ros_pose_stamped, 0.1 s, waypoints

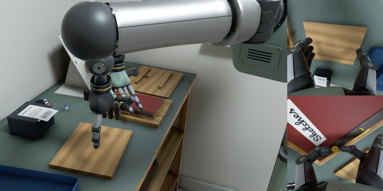R 540 27 39, -16 5 -99, -93 32 17, 23, tips 0 -21 129, 23 101 131, 0 19 130, -23 103 129. L 429 280 111, 4 -13 -99, -31 94 -13, 118, tips 0 69 145, 23 -67 147, 0 -67 147, -23 -67 147. Base. Camera -74 935 654, 44 -77 -46, -86 -51 5
right_pose: {position: {x: 0.5399, y: 0.0267, z: 0.0390}, orientation: {x: 0.577, y: -0.812, z: -0.067, w: 0.053}}
right_gripper: {position: 0.0225}
right_thumb: {thumb_x: 0.0000, thumb_y: -0.0211, thumb_z: 0.1289}
right_index: {index_x: 0.0230, index_y: 0.1009, index_z: 0.1308}
right_middle: {middle_x: 0.0000, middle_y: 0.0191, middle_z: 0.1303}
right_ring: {ring_x: -0.0230, ring_y: 0.1025, ring_z: 0.1292}
left_pose: {position: {x: 0.4286, y: 0.2801, z: 0.1105}, orientation: {x: -0.156, y: 0.985, z: -0.067, w: 0.010}}
left_gripper: {position: 0.1180}
left_thumb: {thumb_x: 0.0000, thumb_y: 0.0688, thumb_z: 0.1451}
left_index: {index_x: 0.0230, index_y: -0.0671, index_z: 0.1465}
left_middle: {middle_x: 0.0000, middle_y: -0.0668, middle_z: 0.1467}
left_ring: {ring_x: -0.0230, ring_y: -0.0667, ring_z: 0.1469}
base: {forward: 0.0000, left: 0.0000, turn_left: 0.000}

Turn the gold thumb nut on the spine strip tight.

right_pose: {position: {x: 0.5400, y: 0.0270, z: 0.0389}, orientation: {x: 0.824, y: -0.560, z: -0.049, w: 0.074}}
right_gripper: {position: 0.0232}
right_thumb: {thumb_x: 0.0000, thumb_y: -0.0216, thumb_z: 0.1280}
right_index: {index_x: 0.0230, index_y: 0.1029, index_z: 0.1288}
right_middle: {middle_x: 0.0000, middle_y: 0.0197, middle_z: 0.1302}
right_ring: {ring_x: -0.0230, ring_y: 0.1028, ring_z: 0.1289}
left_pose: {position: {x: 0.4285, y: 0.2800, z: 0.1107}, orientation: {x: -0.154, y: 0.986, z: -0.067, w: 0.012}}
left_gripper: {position: 0.1181}
left_thumb: {thumb_x: 0.0000, thumb_y: 0.0687, thumb_z: 0.1452}
left_index: {index_x: 0.0230, index_y: -0.0669, index_z: 0.1462}
left_middle: {middle_x: 0.0000, middle_y: -0.0670, middle_z: 0.1475}
left_ring: {ring_x: -0.0230, ring_y: -0.0667, ring_z: 0.1468}
base: {forward: -0.0004, left: -0.0002, turn_left: 0.000}
